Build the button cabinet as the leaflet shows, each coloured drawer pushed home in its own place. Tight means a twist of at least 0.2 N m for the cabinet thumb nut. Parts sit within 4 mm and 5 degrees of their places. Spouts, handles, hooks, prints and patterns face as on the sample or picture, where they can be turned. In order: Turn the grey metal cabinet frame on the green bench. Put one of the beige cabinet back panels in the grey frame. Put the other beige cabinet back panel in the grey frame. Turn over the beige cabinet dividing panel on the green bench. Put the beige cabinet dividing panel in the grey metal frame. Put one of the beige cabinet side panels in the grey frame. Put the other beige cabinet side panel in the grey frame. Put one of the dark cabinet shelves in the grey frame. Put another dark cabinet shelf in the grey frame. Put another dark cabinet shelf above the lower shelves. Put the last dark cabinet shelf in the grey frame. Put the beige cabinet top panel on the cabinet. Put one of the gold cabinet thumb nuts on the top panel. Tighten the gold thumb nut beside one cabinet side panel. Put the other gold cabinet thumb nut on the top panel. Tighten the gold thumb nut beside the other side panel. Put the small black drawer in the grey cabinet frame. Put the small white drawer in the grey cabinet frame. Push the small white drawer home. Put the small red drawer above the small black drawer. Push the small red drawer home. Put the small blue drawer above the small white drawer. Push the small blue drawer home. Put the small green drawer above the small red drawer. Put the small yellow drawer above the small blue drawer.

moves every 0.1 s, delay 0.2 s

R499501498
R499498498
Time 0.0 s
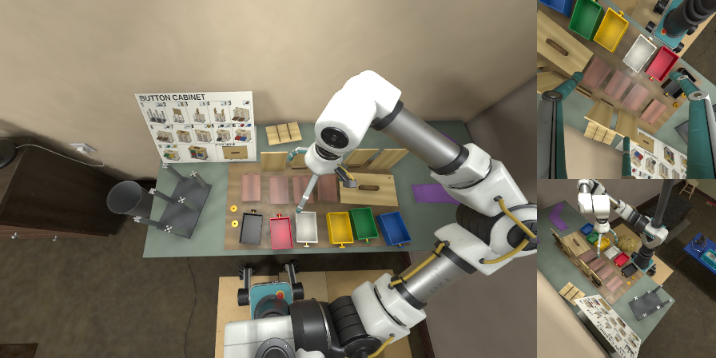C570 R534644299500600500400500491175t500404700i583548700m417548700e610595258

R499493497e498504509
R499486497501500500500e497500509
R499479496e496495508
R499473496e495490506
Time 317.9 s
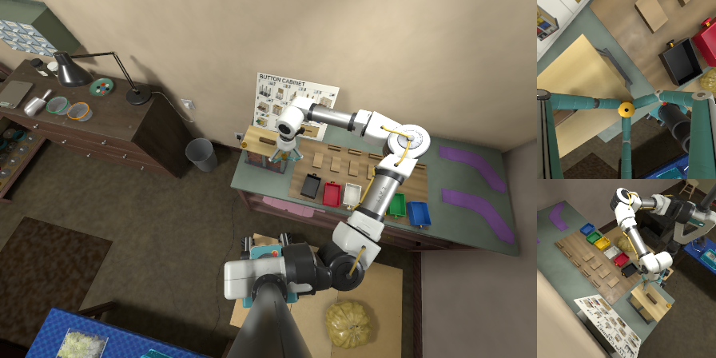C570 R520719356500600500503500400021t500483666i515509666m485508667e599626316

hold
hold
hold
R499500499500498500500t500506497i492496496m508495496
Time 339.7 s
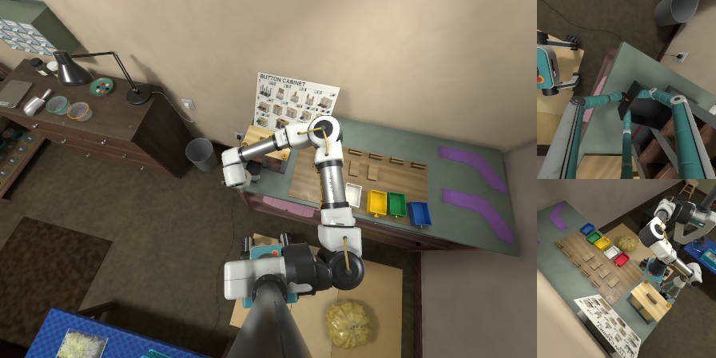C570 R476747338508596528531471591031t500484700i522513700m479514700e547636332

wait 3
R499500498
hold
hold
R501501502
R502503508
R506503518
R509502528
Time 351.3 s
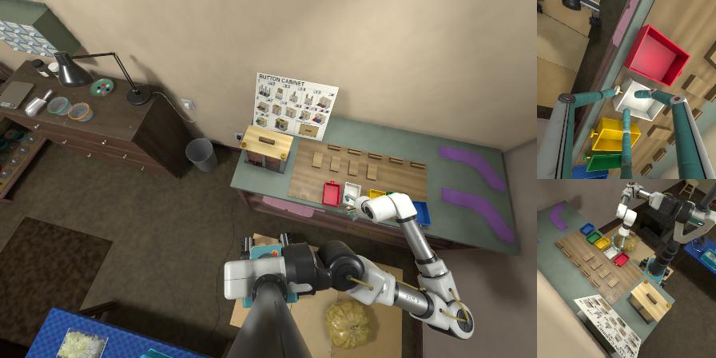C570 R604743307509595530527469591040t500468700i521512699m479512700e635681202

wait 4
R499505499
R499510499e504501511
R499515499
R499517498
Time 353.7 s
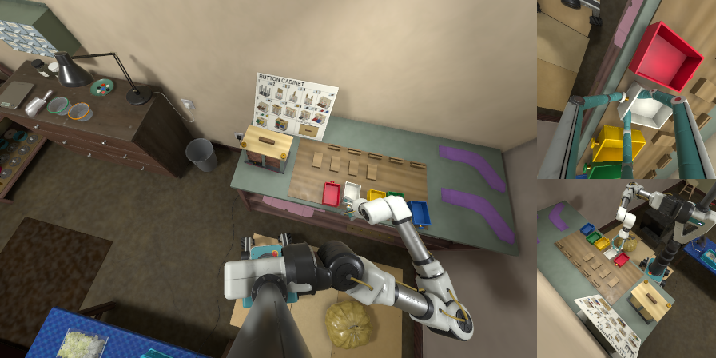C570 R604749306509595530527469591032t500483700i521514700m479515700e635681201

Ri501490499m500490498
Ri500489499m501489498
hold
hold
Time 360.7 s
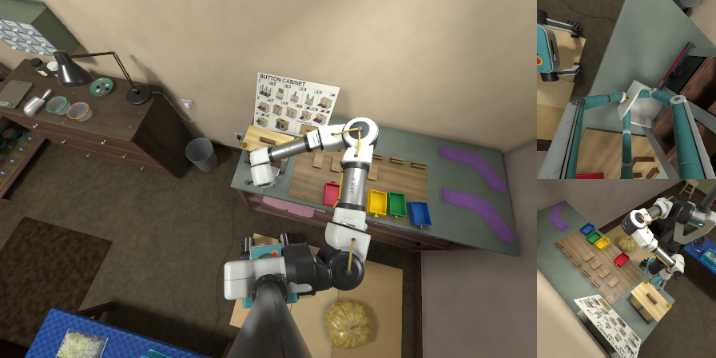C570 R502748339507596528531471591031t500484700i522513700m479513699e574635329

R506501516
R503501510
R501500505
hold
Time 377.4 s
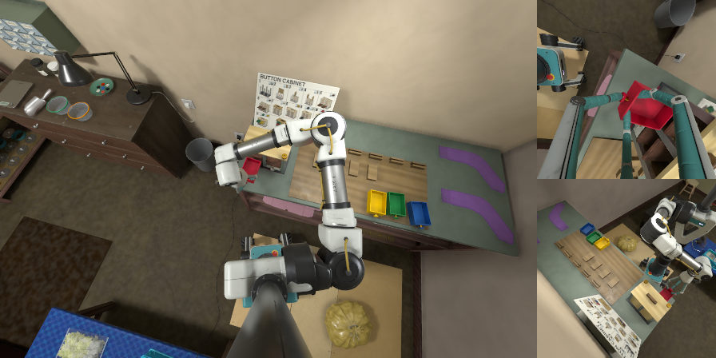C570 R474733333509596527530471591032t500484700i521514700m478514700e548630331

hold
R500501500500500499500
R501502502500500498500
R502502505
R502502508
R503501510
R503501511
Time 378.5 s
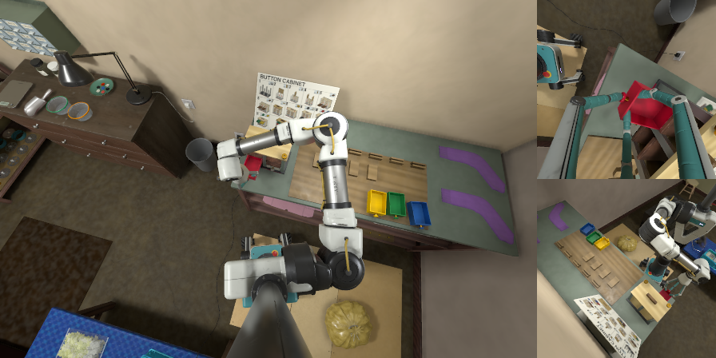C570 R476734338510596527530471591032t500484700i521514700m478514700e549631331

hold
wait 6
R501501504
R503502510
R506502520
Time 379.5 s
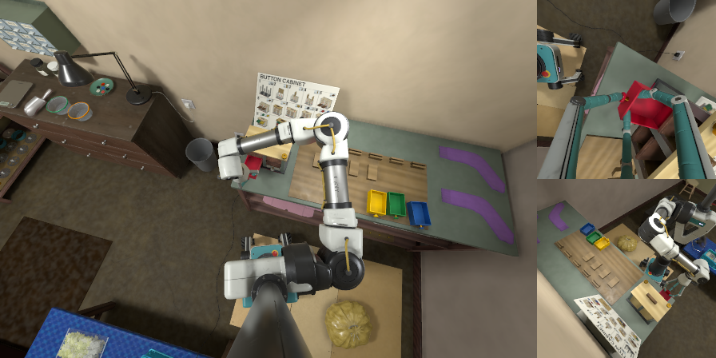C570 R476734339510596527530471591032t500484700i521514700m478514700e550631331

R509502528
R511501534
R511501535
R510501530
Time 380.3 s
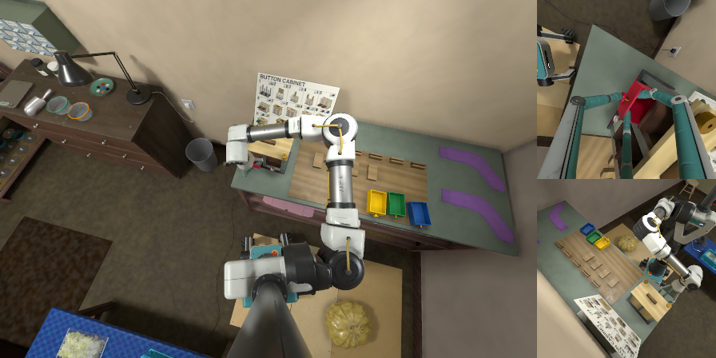C570 R481734354511596527530471591031t500484700i522514700m478513700e557633331

R500500502
hold
hold
hold
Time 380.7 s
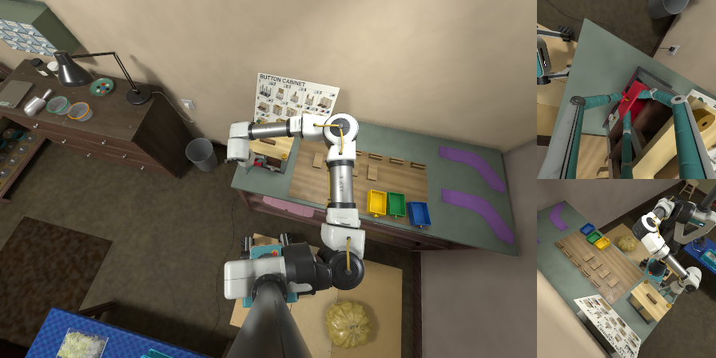C570 R482734357511595528529470591031t500484700i522514700m478513700e558633331

Rt500494499i499498500m501498499
Rt500496498i499497500m501497498
Rt500496498i499496500m501497498
Rt500495499
Rt500492500
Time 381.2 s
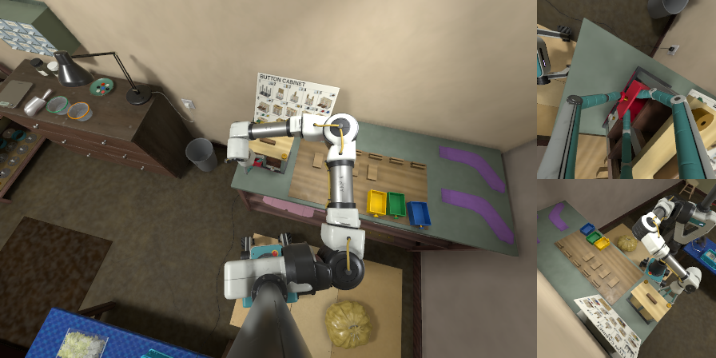C570 R482734358511595528529470591033t500479699i521512700m479512699e558633331

Rt500489502i500501500m500500501
Rt500490501i500502500m500502501
Rt500495501
Rt500501500
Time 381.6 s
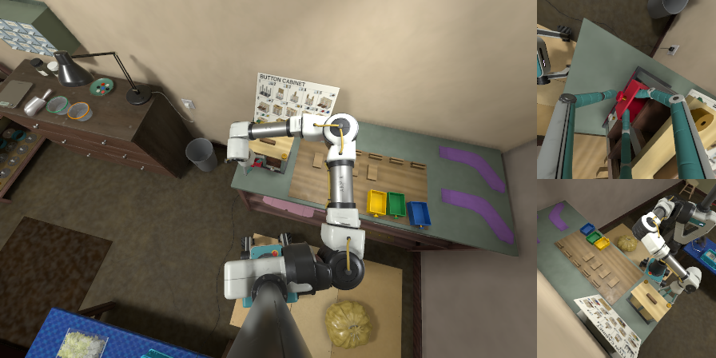C570 R482734358511595528529470591038t500470699i521510700m479510698e558633331

Rt500503500
hold
Rt500502500
hold
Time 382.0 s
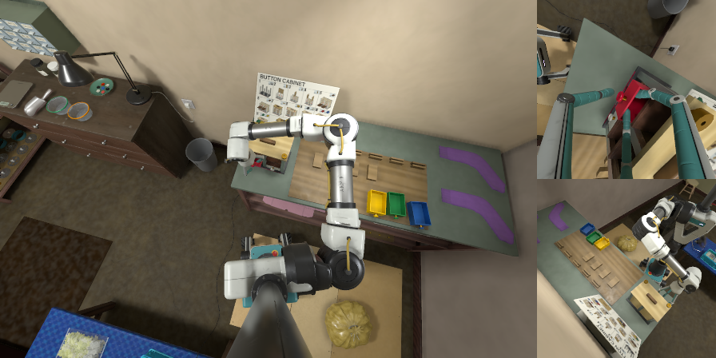C570 R482734358511595528529470591040t500467700i521511700m480512699e558633331

hold
R499497498501500500500
R499492498502499500500e501496499
R499487497504499500500
R499485494506500499500
R496488489509500498500
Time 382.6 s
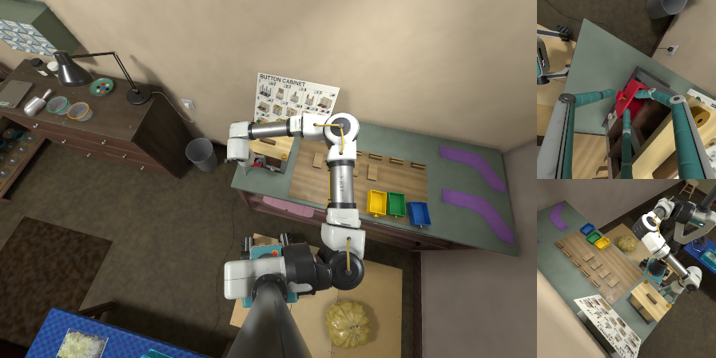C570 R482733357511595529529469591039t500469700i521511700m480512699e558632331

R494493483512500497500
R492500479514500496500
R492505478515500495500
R494512483514500495500
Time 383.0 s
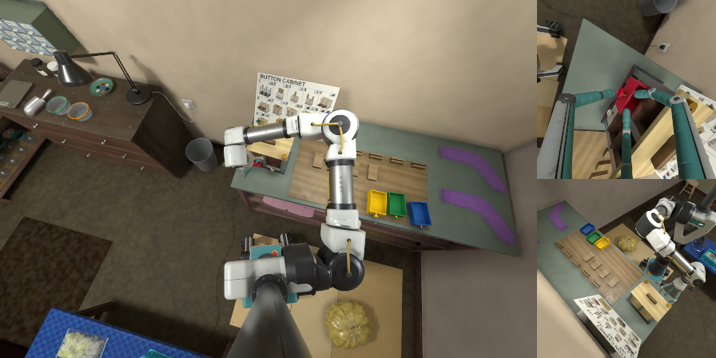C570 R481728355513591538528460587039t500469700i521512700m480512699e555626329

R496517489512500496500
R498521494511500496500
R499523496510500497500
R499522498509500497500
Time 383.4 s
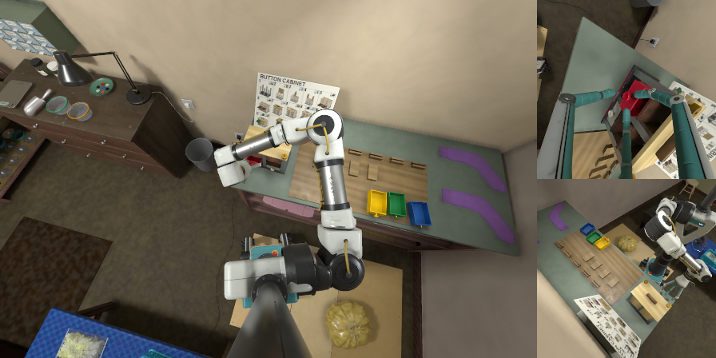C570 R480732351517584551526446580039t500469700i521512700m480512699e544625329

R500519500508500497500
R501513504506500498500
R502508508
R503503512
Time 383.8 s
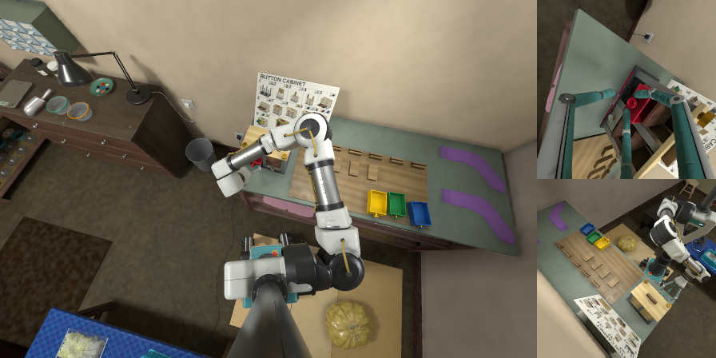C570 R481738352520578559524438574039t500469700i521512700m480512699e536628329

R504501513
R504501512i501501500
R503501510
hold
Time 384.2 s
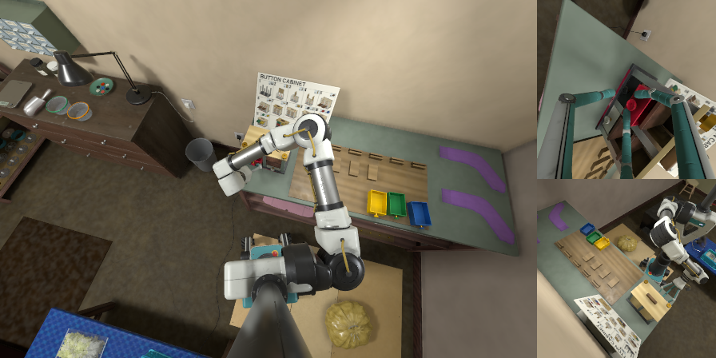C570 R482739356520577561524436573039t500469700i521511700m480512699e536629329

hold
R500500500
hold
hold
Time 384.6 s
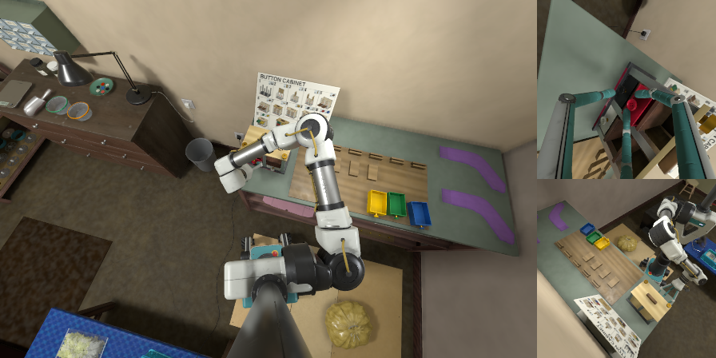C570 R482739358520577561524436573040t500469700i521512700m480512699e537629329

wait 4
R500501499
R501500500500499500500
R501500502
R502500503
R502501505
R501501505
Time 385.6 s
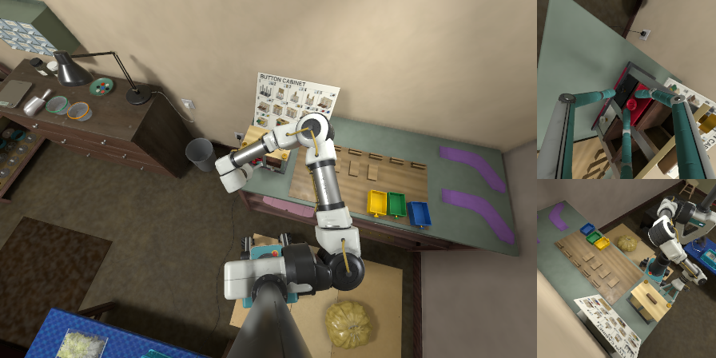C570 R483739359520577561523436573040t500469700i521512700m480512699e538629329

R501501505
R501501504
hold
hold
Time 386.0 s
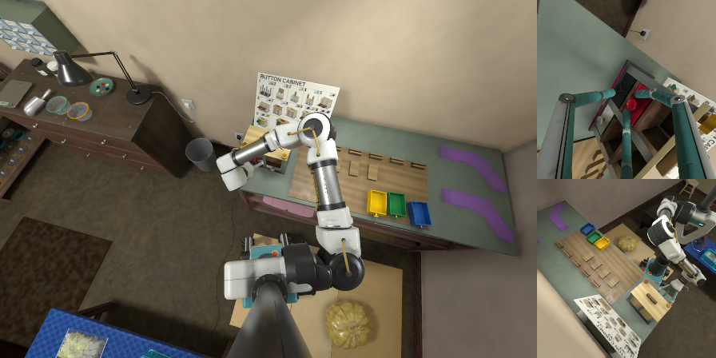C570 R483739360520577561523436573040t500469700i521512700m480512699e539629329

hold
R499500499
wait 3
Rm499501501
Ri499500500m498501501
Rm498501501
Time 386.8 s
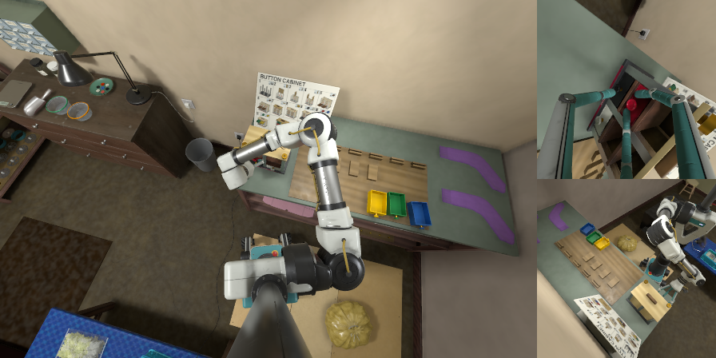C570 R484739361519577561523436573040t500469700i521512700m479512699e540629329

hold
Ri501500500m499502501
Ri501500500
Rm499503500
R499500498
R498496494497500501500m500503499
R497491488495501503500m500503500
R500484480493507507500m500501500
R507480474493515513500m500498500
R518479472496525519500
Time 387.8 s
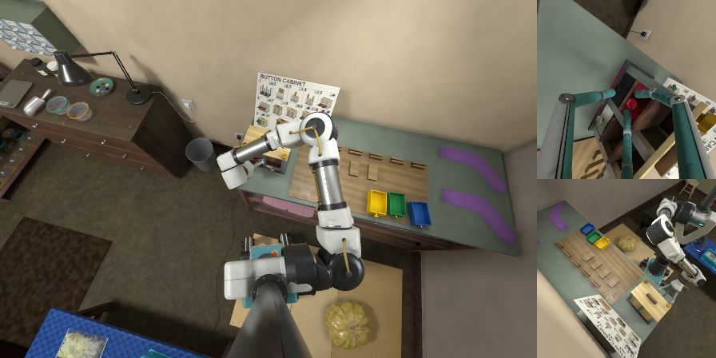C570 R483738360519578559524438575041t500469700i521512700m479515699e541628329

R529480473500533523500
R535481474504538525500
R538481475505541525500e549499497
R540482477506542525500e550500495
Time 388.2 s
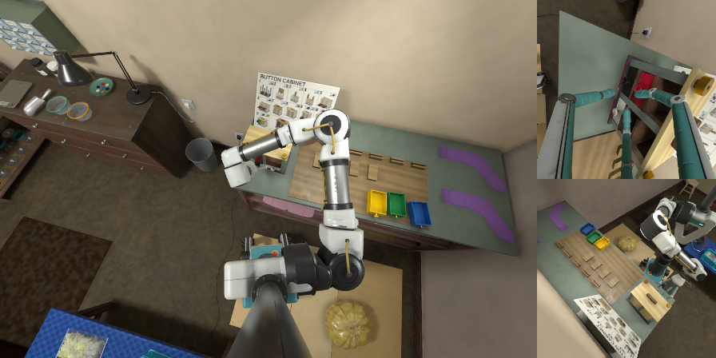C570 R488732352516584551550448569041t500469700i521512700m478513699e551626329

R541484478506543525500e553503494
R544487480506543525500e557505491
R547489482505543525500e561508487
R551492485505543525500
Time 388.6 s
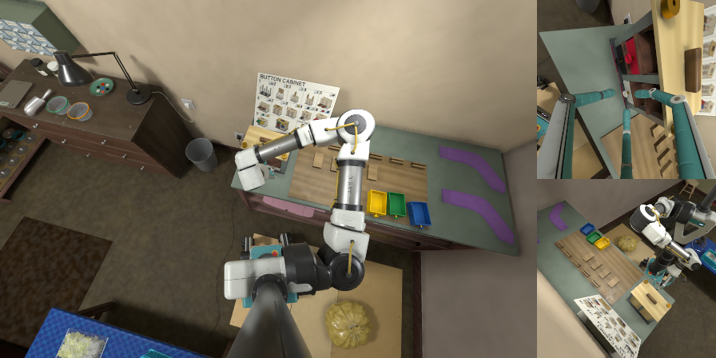C570 R500726345515586549587465535041t500469700i521512700m478513699e567624328

R555494487505543524500
R560499491505543524500
R565503495505543524500
R570507499504544524500e589529448
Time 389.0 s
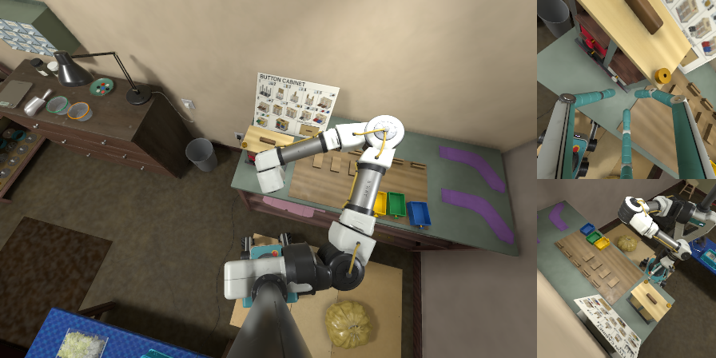C570 R516723340513587547599491489041t500469700i521512700m478513699e587627323

R575509501504544524500e589531435
R577511503504544523500e585534425
R578512503504544523500e576536417
R579513503504544522500
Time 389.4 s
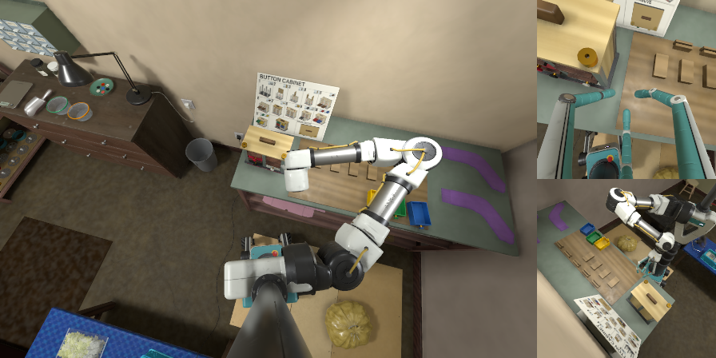C570 R537724340512588545581518445041t500469700i521512700m478513699e614634308

R579512504504545522500
R579512503504545522500
R578512502504545522500
R577511498504545522500
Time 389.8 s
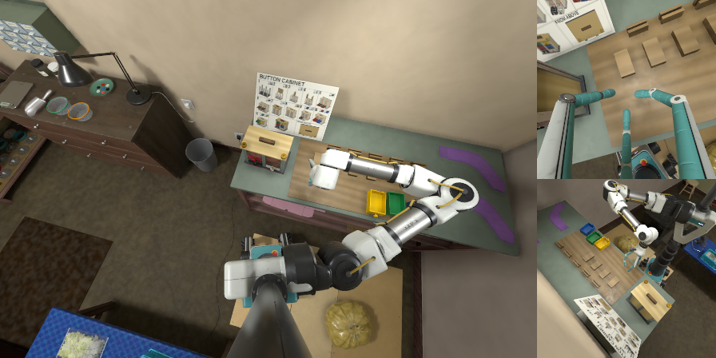C570 R562728342511589543539536416041t500469700i521512700m478513699e637646280

R574510494503545521500
R571508487503545521500e506524431
R568507482503545521500
R564506477503545521500
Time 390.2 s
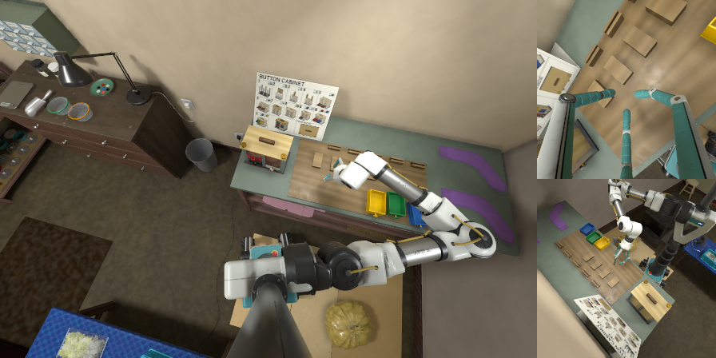C570 R586732342509590542485543411041t500469700i521512700m478513699e646656251

R561506471503545521500
R558504467502545520500e491520445
R557504464502545520500e487523449
R556503462502545520500
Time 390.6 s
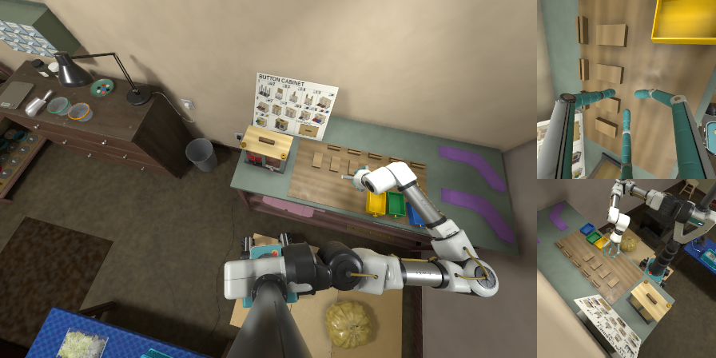C570 R607734336508591540435535432041t500469700i521512700m478513699e645665227

R555503461502545520500
R555503460502546520500e483518463
R555503460501546519500e485515470
R555503461501546519500e486515476
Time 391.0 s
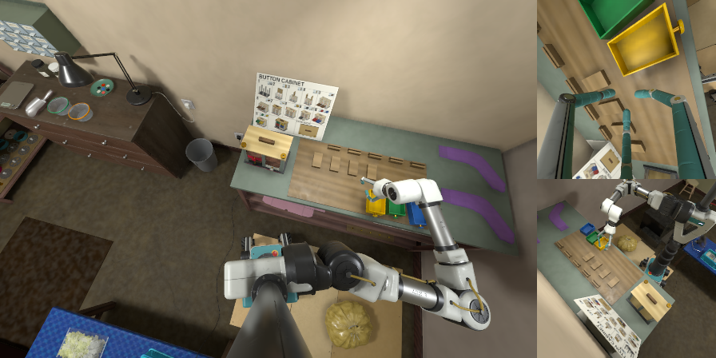C570 R623735327507592538408520468041t500469700i521512700m478513699e639672207

R555503461501546519500e488511481
R555503461501546519500e490510487
R555503460500546518500e492509490
R555503461500546518500e494508493
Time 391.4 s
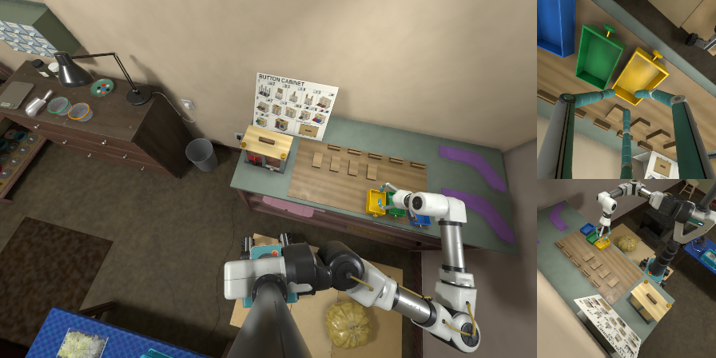C570 R643736313505593536403496524041t500469700i521512700m478513699e633678195

R555503461500546518500e497506498
R555503461500547518500e499505501
R555503461500547517500e502503505
R555503461500547517500e504501507
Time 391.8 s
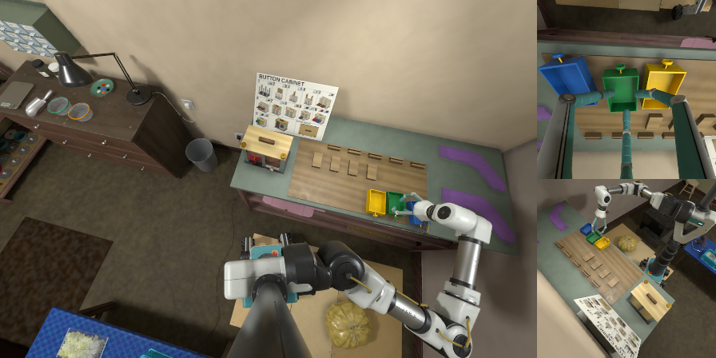C570 R661737301504594534430478568041t500469700i521512700m478513699e628681189

R553504462499545516500e506500510
R545508467499539513500
R535513474499530510500
R521514484500519506500
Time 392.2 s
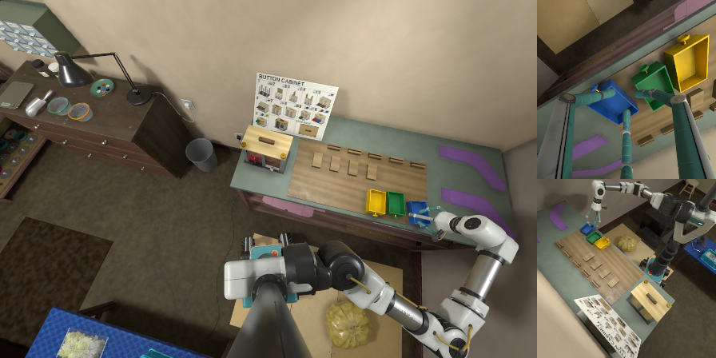C570 R679738289502595532477469592041t500469700i521512700m478513699e627682189

R510512491
R503508496
hold
hold
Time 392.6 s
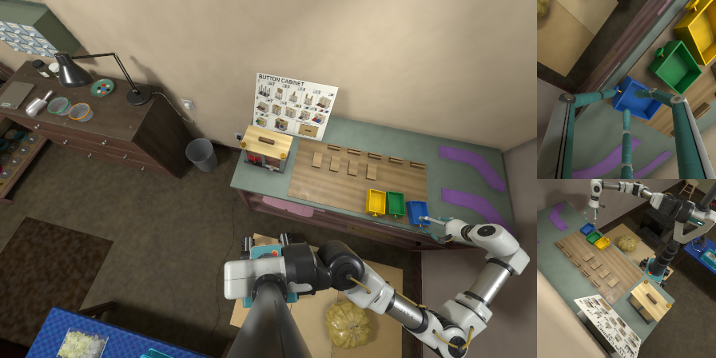C570 R687742283502595531505469595041t500469700i521512700m478513699e627683190

hold
hold
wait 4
R499505499
R499511499
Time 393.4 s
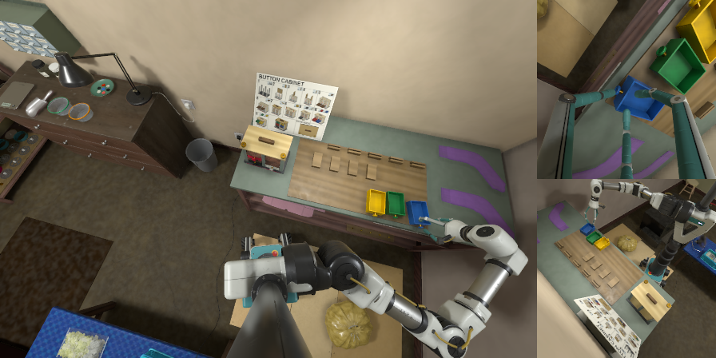C570 R688743283502595531506469595041t500469700i521512700m478513699e627683189

R499516499
R499518499
R499515498
R499510497
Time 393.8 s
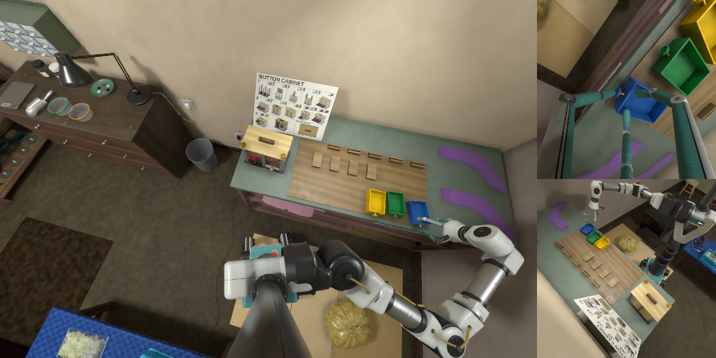C570 R688746283502595531506469595041t500469700i521512700m478513699e627684189

hold
hold
hold
hold
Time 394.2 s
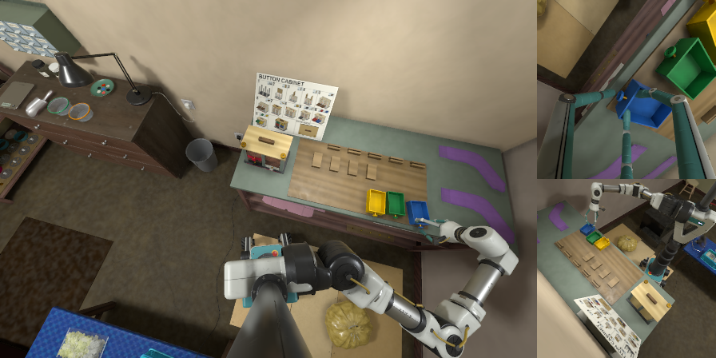C570 R688749282502595531506469595041t500469700i521512700m478513699e627685189

Rt500507501
hold
Rt500508500
Rt500509499
Rt500509499
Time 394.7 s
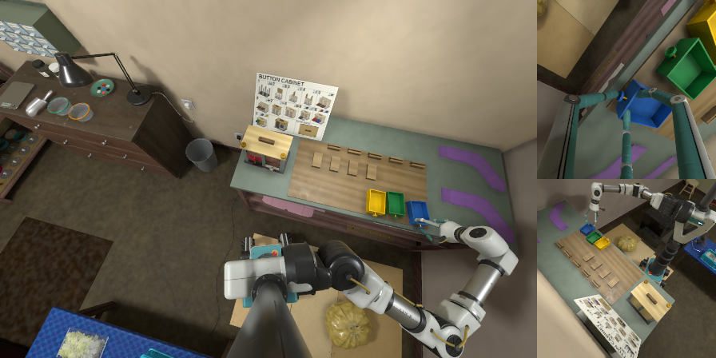C570 R688749282502595531506469595037t500476701i521512700m478513699e626685189

Rt500509499
Rt500510498i499499500m501498500
Rt500511497i499497499m501496500
Rt500512496i498494499m501493500
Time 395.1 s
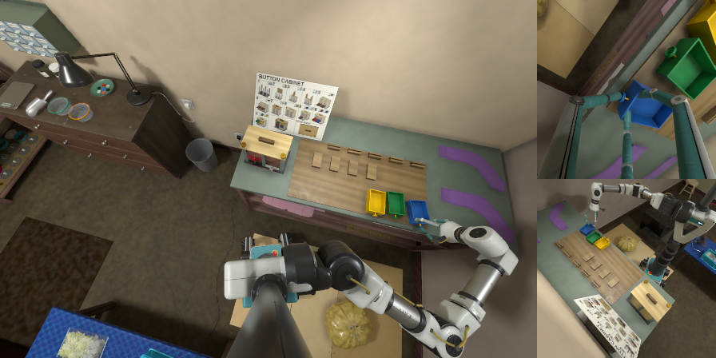C570 R688749282502595531506469595033t500483701i522514700m479515700e626685189

Rt500513496i498492499m502491500
Ri498489499m502488499
Ri498488498m503488497
hold
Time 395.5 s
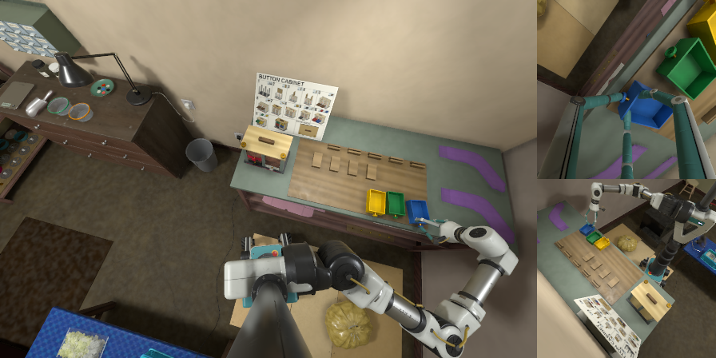C570 R688749282502595531506469595032t500484700i521514700m478514701e626685189

hold
R499492499e506501510
R498483499
R494467501500497499500
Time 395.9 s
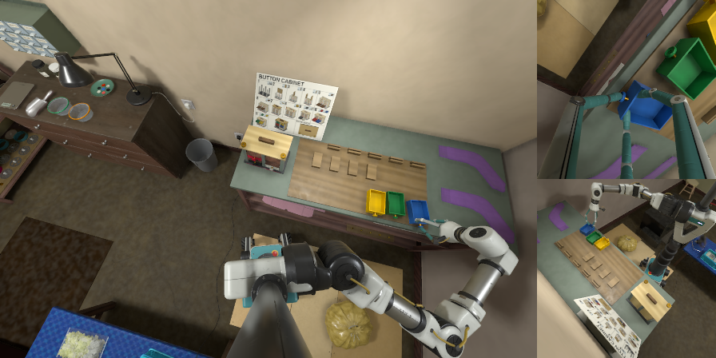C570 R688749282502595531506469595031t500483700i521513700m479513700e626685189

R488455505500492497500
R475446514499481494500e512481509
R462443524499470490500e513482512
R452441531499462487500e515481516
